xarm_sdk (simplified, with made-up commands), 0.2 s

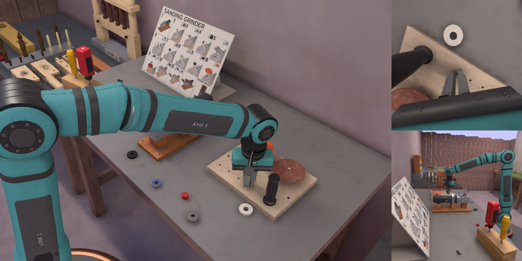R 641 131 33, 0 0 -100, -97 24 0, 8. Base. Camera 341 -538 810, 16 76 -63, 98 -20 0
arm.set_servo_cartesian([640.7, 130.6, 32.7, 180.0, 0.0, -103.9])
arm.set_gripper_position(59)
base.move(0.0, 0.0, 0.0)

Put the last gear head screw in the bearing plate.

arm.set_servo_cartesian([640.6, 131.0, 45.3, 180.1, 0.0, -104.0])
arm.set_gripper_position(0)
base.move(-0.1, 0.0, 0.0)
